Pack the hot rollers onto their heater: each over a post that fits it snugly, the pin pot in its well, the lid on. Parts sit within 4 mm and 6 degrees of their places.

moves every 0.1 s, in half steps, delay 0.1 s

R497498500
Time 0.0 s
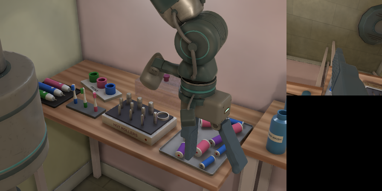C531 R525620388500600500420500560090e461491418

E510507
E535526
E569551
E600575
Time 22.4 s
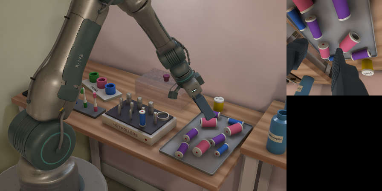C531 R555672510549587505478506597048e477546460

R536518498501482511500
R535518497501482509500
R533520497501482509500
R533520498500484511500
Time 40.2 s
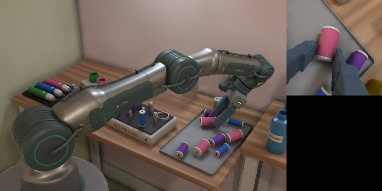C531 R562690524443582501501500600034e521613473

R466420508504498484500
R448424512506494474500
R438436516506492466500
R434448519505492462500
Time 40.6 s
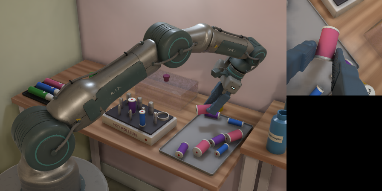C531 R556676526452588502499497600034e513588472

R433458519506494462500
R435464520506494464500
R434468519507492464500
R434472521507492462500
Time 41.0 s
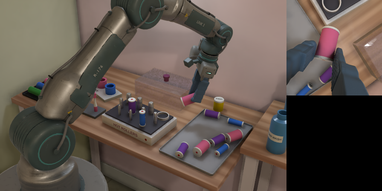C531 R542667530477597505493493600034e493562470

R434474519506494462500
R433476518506494462500
R435480520507492463500
R435482519507492463500
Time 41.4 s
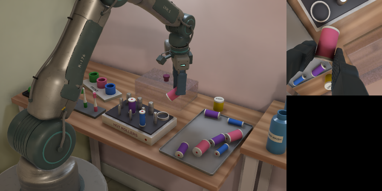C531 R529662535504600509486492599034e474548465

R436482520506494464500
R438484520506494465500
R442486518506494467500
R446488516506494469500
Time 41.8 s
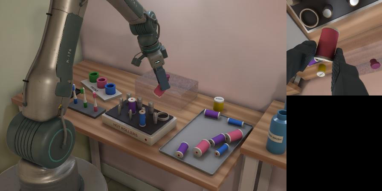C531 R515659539530594514478492597034e460541462

R448488516506494471500
R449490517506494471500
R447492516507494471500
R442492519506494467500
